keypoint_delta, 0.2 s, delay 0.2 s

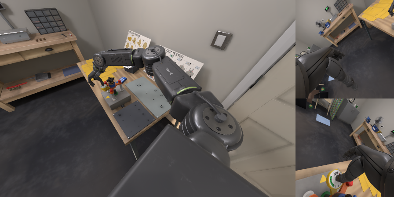R -330 425 500, 2 100 0, -99 3 14, 55, tips 11 5 104, 20 72 106, 5 73 106, -8 34 55, -18 33 50. L -469 253 74, 0 100 0, 74 0 -67, 81, tips 13 10 103, 18 -89 104, 3 -90 105, -11 -90 102, -24 -88 86. Base. Head -48 49. Camera 595, 0 75 66, 100 0 0

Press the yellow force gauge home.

R505490504488502501497498499t505504501i500500500m500500500r500500500l500500500 L498501505501500499501500499 B500500500 E500500
